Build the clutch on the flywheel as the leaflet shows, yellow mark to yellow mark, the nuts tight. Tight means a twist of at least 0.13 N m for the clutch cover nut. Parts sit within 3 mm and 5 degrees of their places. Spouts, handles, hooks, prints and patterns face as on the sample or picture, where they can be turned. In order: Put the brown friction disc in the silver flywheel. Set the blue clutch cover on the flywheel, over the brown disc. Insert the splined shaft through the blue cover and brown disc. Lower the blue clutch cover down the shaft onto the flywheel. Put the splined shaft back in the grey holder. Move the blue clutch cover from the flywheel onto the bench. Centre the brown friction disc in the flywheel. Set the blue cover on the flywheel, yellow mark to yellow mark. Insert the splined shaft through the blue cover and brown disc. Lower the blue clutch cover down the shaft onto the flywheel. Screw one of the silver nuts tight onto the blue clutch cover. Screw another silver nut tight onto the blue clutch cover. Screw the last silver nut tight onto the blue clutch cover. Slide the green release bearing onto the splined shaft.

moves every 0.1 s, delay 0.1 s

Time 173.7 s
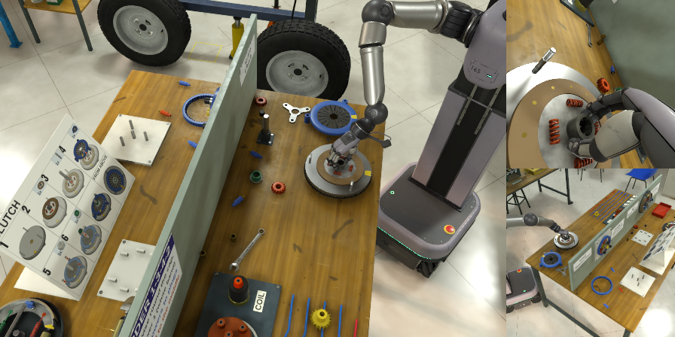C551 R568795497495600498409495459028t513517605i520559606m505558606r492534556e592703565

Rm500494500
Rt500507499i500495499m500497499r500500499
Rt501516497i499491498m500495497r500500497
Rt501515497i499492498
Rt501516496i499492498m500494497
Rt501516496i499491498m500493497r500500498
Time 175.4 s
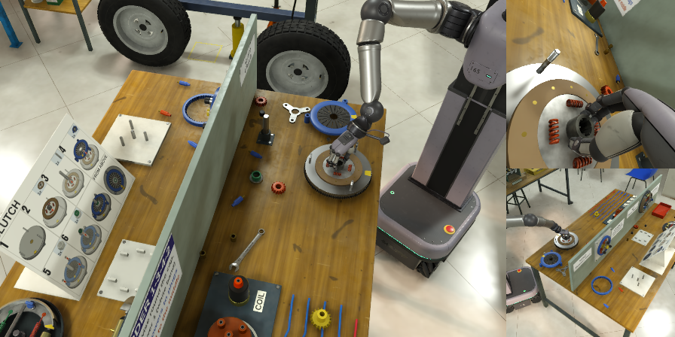C551 R567795497496600498415495448025t513519605i520557606m505555605r492535548e591702567

hold
hold
hold
R502496499500498500500
hold
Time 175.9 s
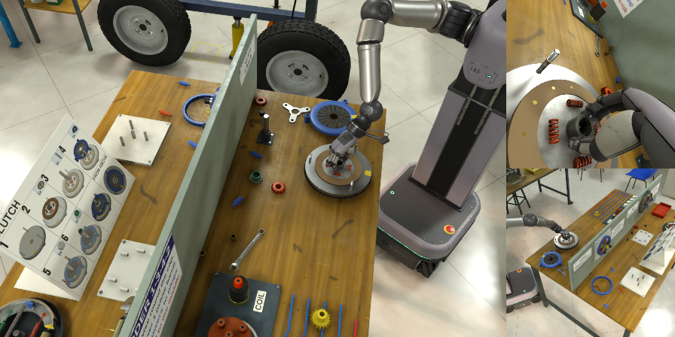C551 R567795497496600498415495447025t513519605i520557606m505555605r492536547e591702567

R502497499t501521494
R502498500t500510498i499494499m500496499
Rt500499500i500501500m500501500
Rt500498500i500502500m500502500
Rt500497500i500503500m500503500
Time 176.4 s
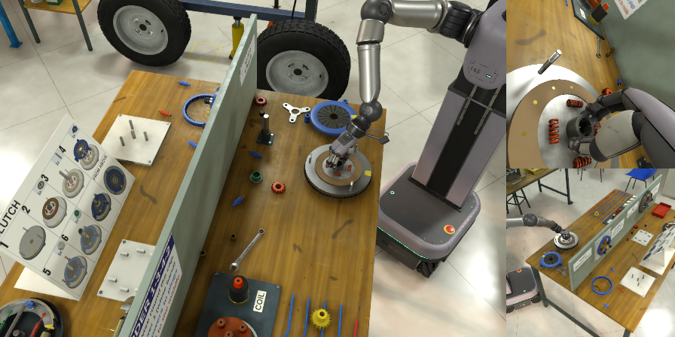C551 R567795496496600497416495446028t513517605i520559606m505557606r492536547e591702567

Rt500497500i500503500m500503500
Rt500493499i500508499m500509499r500499502
R501500500i500509499m500510499r500498505
Rt500495500r500498506
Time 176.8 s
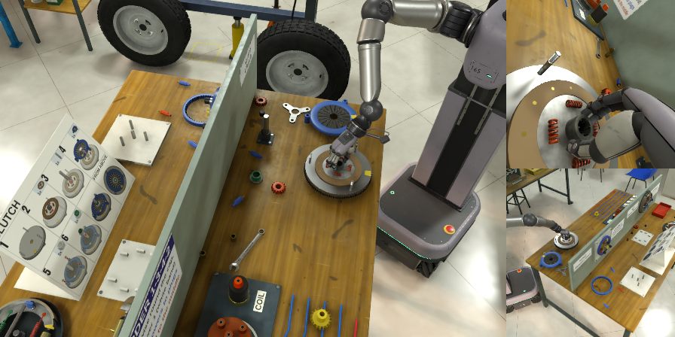C551 R567794496496600497416495446042t513511604i520566605m505565605r492535549e591702567

Rt500498500i500503500r500499505
Rr500500504
R501496500
R501491500i500499500m501501501
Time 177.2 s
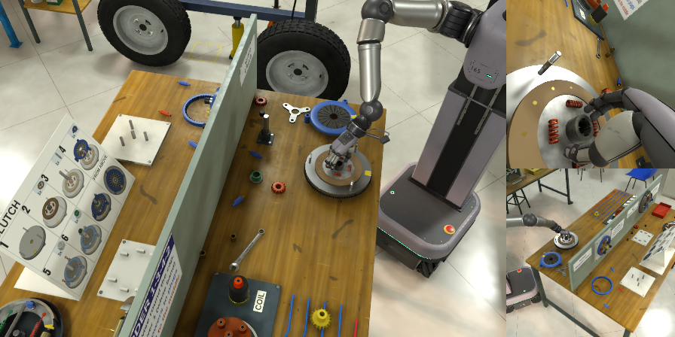C551 R567794496496600498416495446047t513510604i520569605m505569605r492534554e591702567

R501482500m501500501
R501474500
R501467500m500499500
R501462500
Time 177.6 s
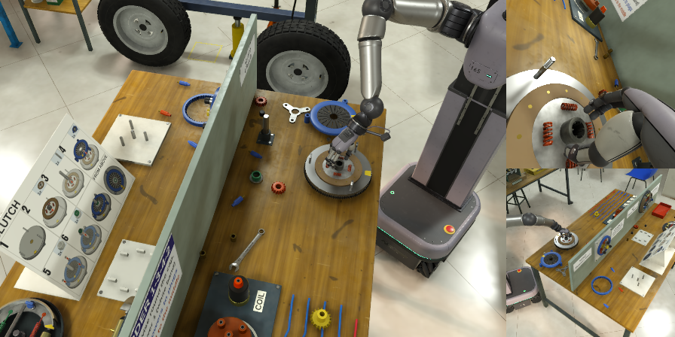C551 R567788496496600497416495446047t513510604i520569605m506569606r492534555e592698569

R501467500
R502478500
hold
R501496500
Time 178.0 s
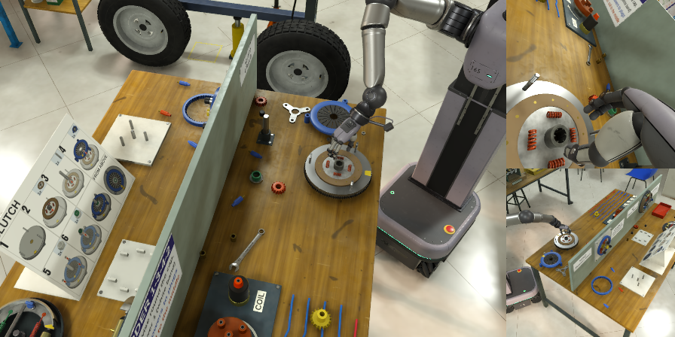C551 R567780497496600498416495446046t513510604i520569605m506569606r492534555e594692571

hold
hold
hold
Rt500498501i499504501m499495498
Rt500491501i497511501m499484489
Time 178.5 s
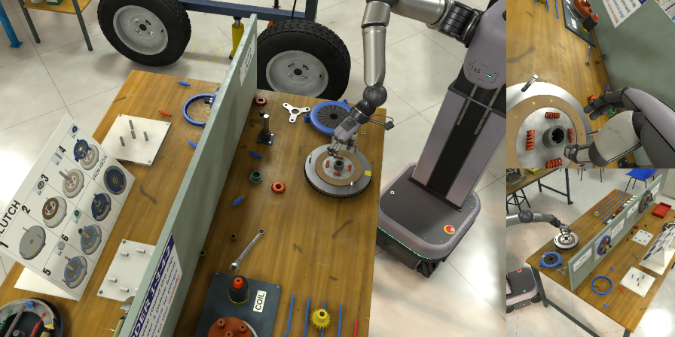C551 R567780497496600498416495446047t513509604i520569606m505567605r492534555e594692571

Rt500485500i495516499m499473475
Rt500483498i495515497m500475464
Ri496510498m501485471
Ri497505499
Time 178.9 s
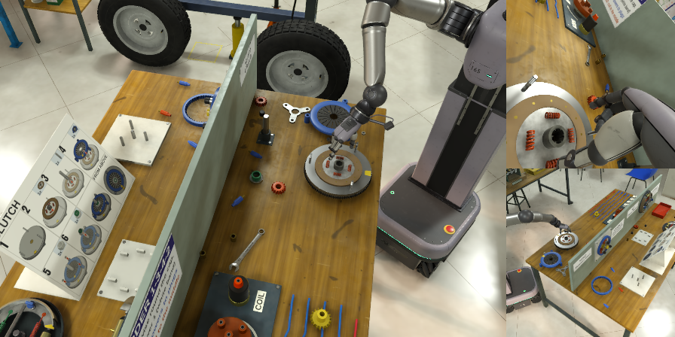C551 R567780497496600498416495446059t513491603i514588604m505537568r492534555e594692571

Rm500498494
Rm500499496
R500499505500499500500m500500497
R495500523500494500500e496503528
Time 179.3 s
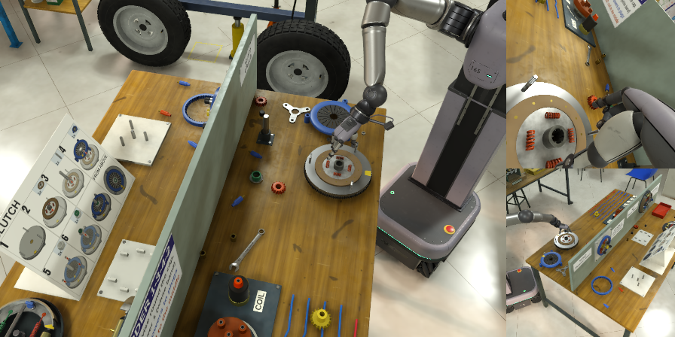C551 R567780497496600498416495446060t513490603i513589604m505536563r492534555e594692572

R490501544501490499500e496504550
R487503561501487499500
R489505568501485499500
R493508569501485499500
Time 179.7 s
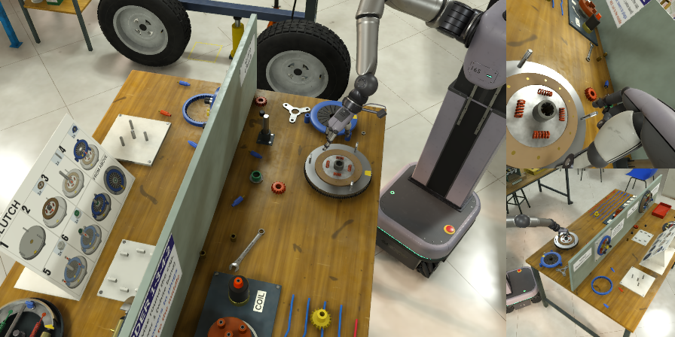C551 R563780513497600498423496436060t513490603i513589604m505537562r492534555e593694589

R498510568501484498500
R502514566501485498500
R505519565501485498500
R508526562501485498500
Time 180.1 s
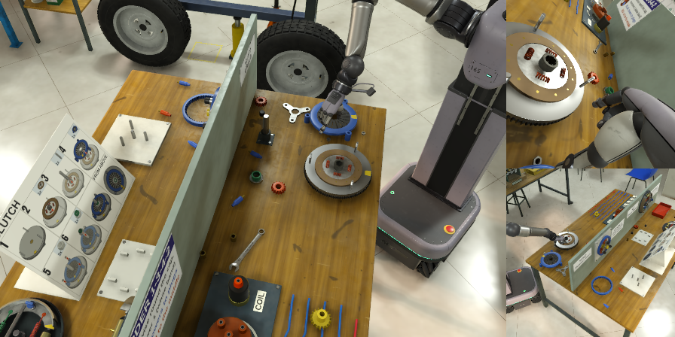C551 R562784534499600498435498424060t513490603i513589604m505537562r492534555e598695609

R509530556502486499500
R507524539502490499500
R505514522
hold
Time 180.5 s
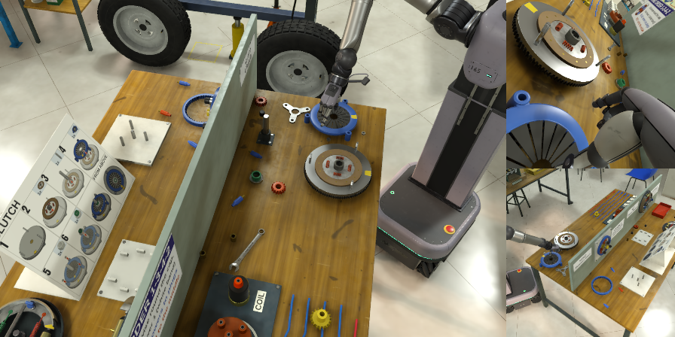C551 R565792549500600499445499416060t513490603i513589604m505537562r492534555e601695614

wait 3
R500499500500500500500
R500499499
hold
hold
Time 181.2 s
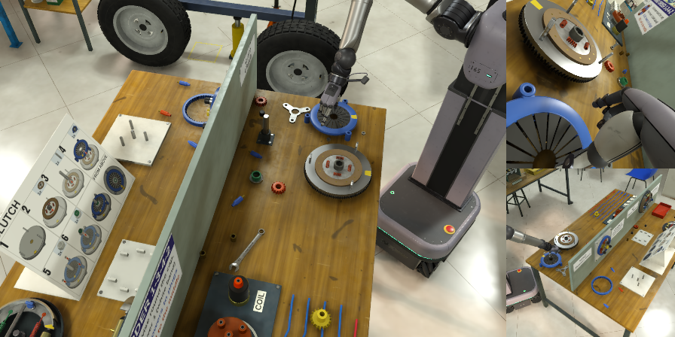C551 R565793549500600500446500416060t513490603i513589604m505537562r492534555e601695614

R499510497
R498521495
R498528495
R498529497e494534507
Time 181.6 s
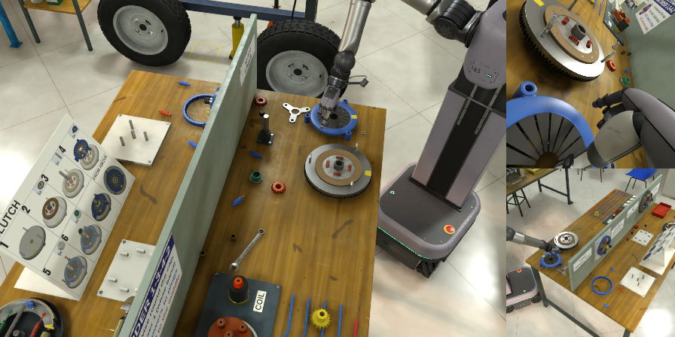C551 R564799548500600500446500416060t513490603i513589604m505537562r492534555e599700614

R499526498e496533507
R501524500e498530507
R501517500e499519504
Re500511503
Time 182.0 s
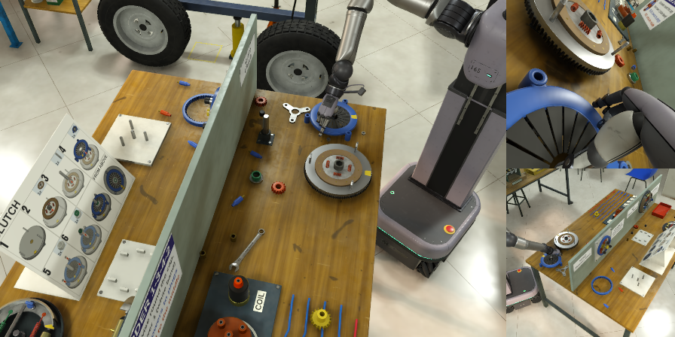C551 R564806548500600500446500416060t513490603i513589604m505537562r492534555e598710616

hold
hold
hold
hold
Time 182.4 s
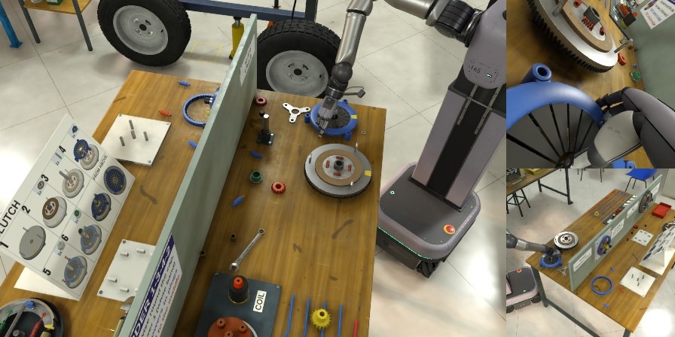C551 R564806548500600500446500416060t513490603i513589604m505537562r492534555e598711616

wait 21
R503499502
R505498504t500506501i500496501
Rt500510498
Ri500496501
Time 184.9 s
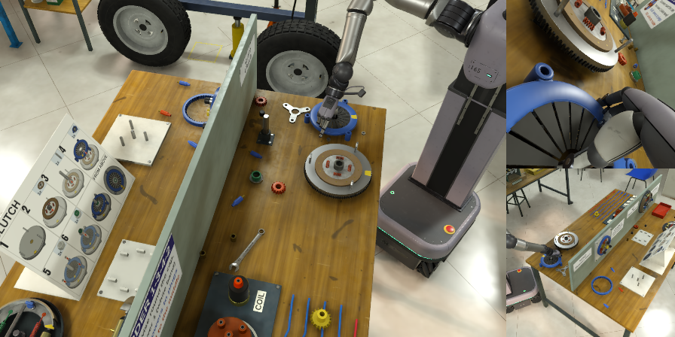C551 R565806549500600500446500416054t513495604i513587604m505537562r492534555e599711618

Rt500507495i500498501
Rt500505495
Rt500505494
Rt499506493i500501500
Rt499506493
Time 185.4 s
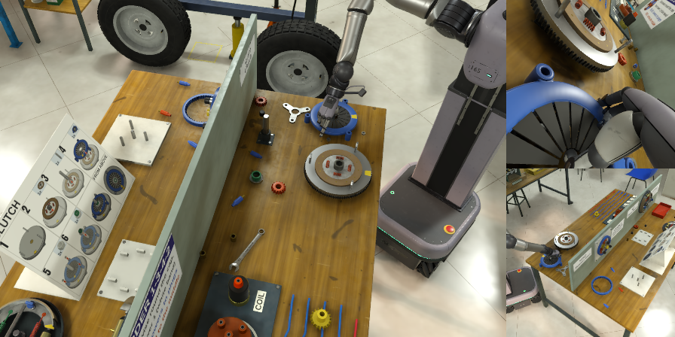C551 R565806549500600500446500416045t513505597i512587604m505537562r492534555e599710618

Rt500503497i500499500
Rt500510500i500481504m500500499r500500499
Rt501520499i502463503m500500497r500500497
Rt502529494i503452499
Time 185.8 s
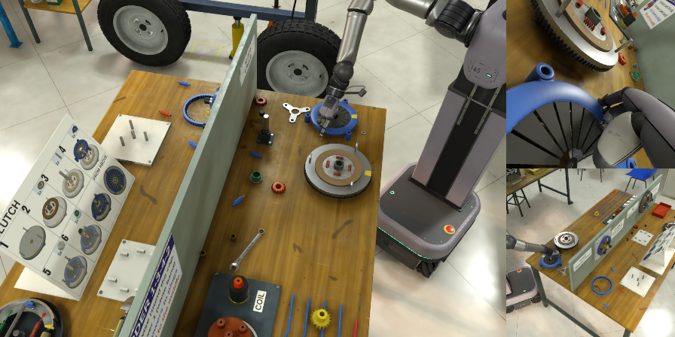C551 R565806549500600499446499416041t514508595i512586605m505537562r492534554e599711618

Rt501529491i503456498m500500497
Ri502457498m500500497r500500498
Ri502456498r500500498
R501499500502499499500i503456498m500500497r500500498
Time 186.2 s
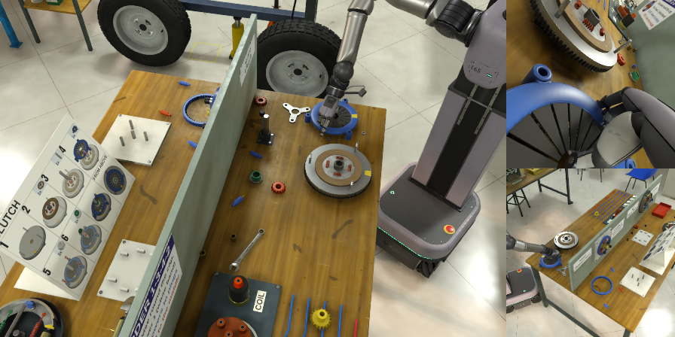C551 R565806549499600498446498416037t514511597i512584605m505537558r492534551e600712619

R501499499
Ri503455498m500500498r500500498
Rm500500498
hold
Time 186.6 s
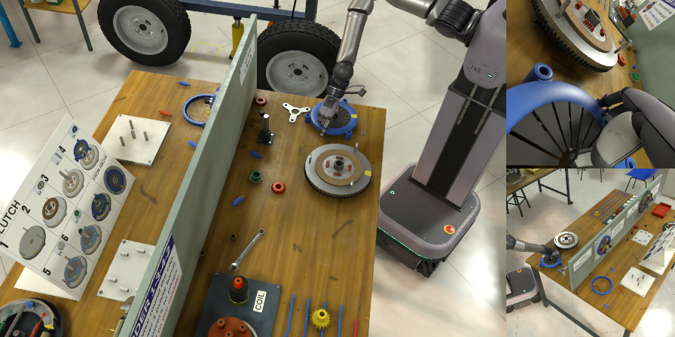C551 R565806549500600499446498416034t514514597i513583606m505537555r492534549e599711619

Ri502457497m500501498r500501499
R501495500
R501491500
R501484499t500520489r500501499
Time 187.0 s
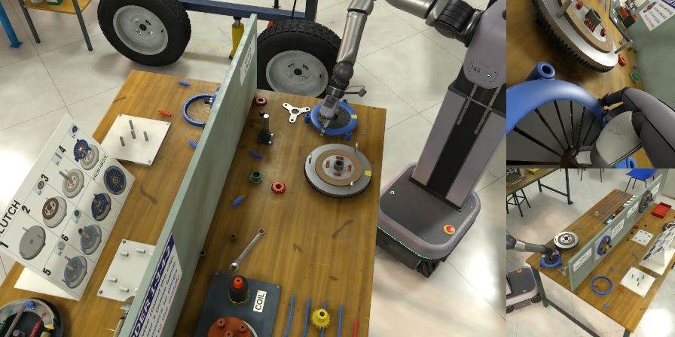C551 R565806549500600499446499416031t515517598i513584605m505538553r492535548e599711619

R501477498
R502470498
R503464499t501522486
R503451500
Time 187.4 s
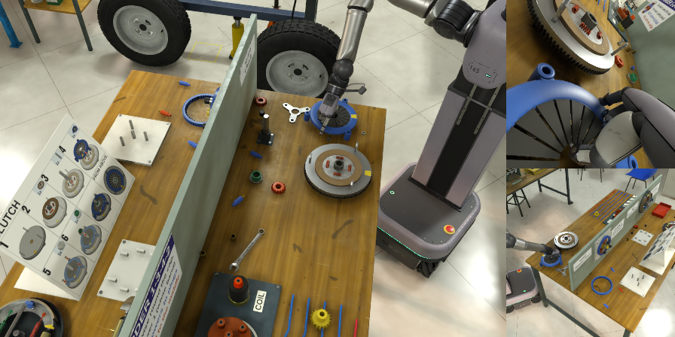C551 R565801549499600499447498416032t515517598i512584605m505538553r492536547e600705618

R502445501
R502453501t500521489
hold
R503485501
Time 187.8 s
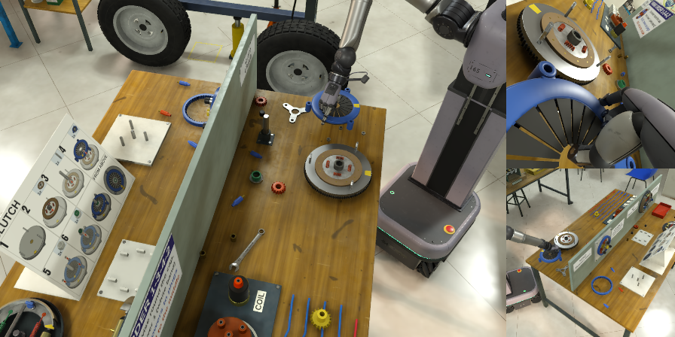C551 R565788549499600498446498416032t516517598i512584604m505538553r492536547e603690614

hold
hold
hold
R496488483502501499500t500518490i503460500
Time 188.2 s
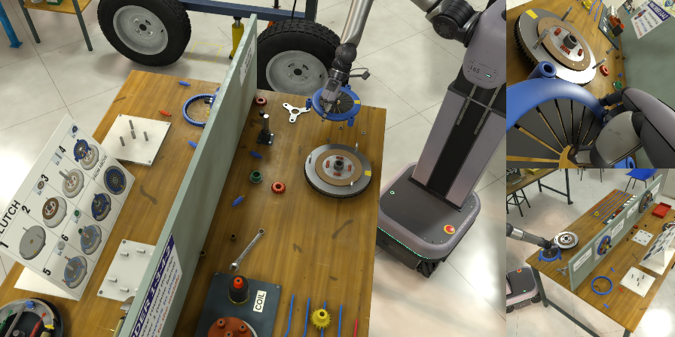C551 R564787549499600498446498416032t515517597i512584605m505538553r492536547e603689613

R490483464502503498500t500516491i502464501
R486481446502503498500t499515492i502466502e484484440
R488484437503503497500t499514492i502467502e485485430
R492487434502503497500t499513492i502468503e488488425
